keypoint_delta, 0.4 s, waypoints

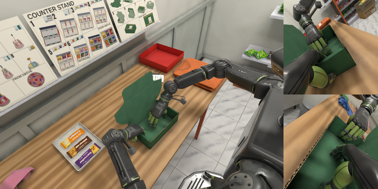R 57 799 584, -1 100 0, -70 -1 -72, 78, tips 14 0 124, 21 94 125, 4 93 125, -13 95 122, -28 96 107. L -57 785 465, 15 98 14, -66 21 -72, 4, tips 16 -42 121, 20 -60 124, 4 -61 124, -12 -63 121, -27 -65 109. Base. Camera 816, -4 70 72, 100 6 0

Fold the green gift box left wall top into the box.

R502512502500499497508501503t502503501i500500500m500497502r500499500 L501501505496500494492504486t503478490i500516494m500507497r500504499l500501500 B500500499
